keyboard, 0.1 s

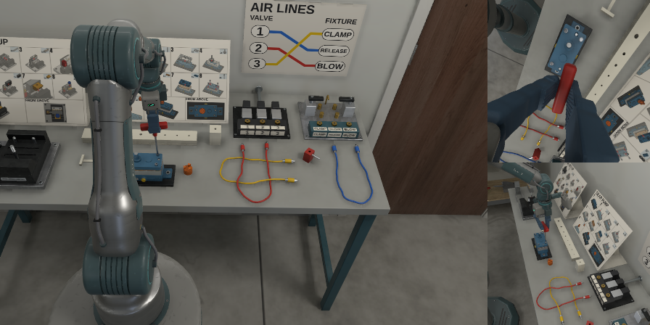R -216 876 947, 0 100 -1, -20 1 98, 17. Camera 1928, 4 73 68, 100 -6 0

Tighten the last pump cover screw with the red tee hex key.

> d2 e12 x17
